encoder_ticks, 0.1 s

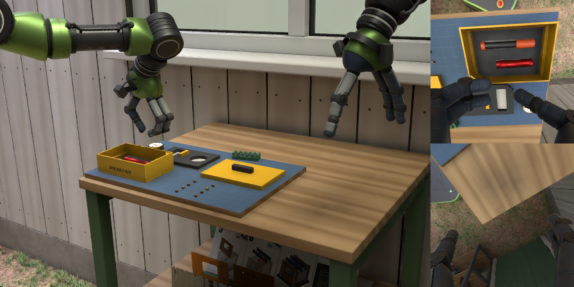R joints -3 50 26 2 -115 3, 644 -187 989, 0 0 -100, 100 0 0, 126, tips 0 -75 146, 12 74 147, -12 74 147. L joints -3 -1 87 -38 -100 -72, 436 271 891, 1 0 -100, -30 95 0, 29, tips 0 24 130, 12 -22 131, -12 -22 131. Torso joints 807. Base. Camera 9 -823 1237, 46 84 -31, 87 -49 -4
2013,2615,2340,2072,734,2085,126,0,-75,146,12,74,147,-12,74,147,2017,2040,3041,1617,913,1233,29,0,24,130,12,-22,131,-12,-22,131,807,0,0,2048

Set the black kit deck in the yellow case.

2013,2615,2340,2072,734,2085,126,0,-75,146,12,74,147,-12,74,147,2043,2105,2971,1694,788,1439,25,0,19,128,12,-19,130,-12,-19,130,807,0,0,2048
